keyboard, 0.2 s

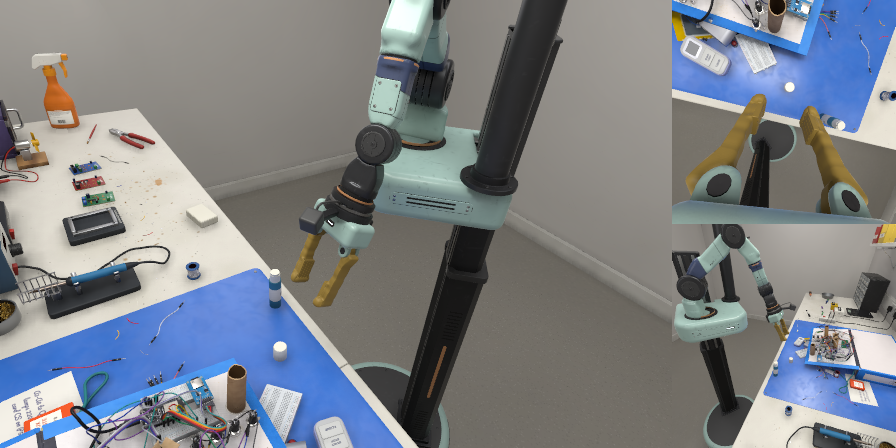R -3 431 464, -34 91 -24, -60 -1 80, 44. Camera 581, 4 57 82, 100 -7 0

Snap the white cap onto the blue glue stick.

> a17 f41 s2 e4 l1
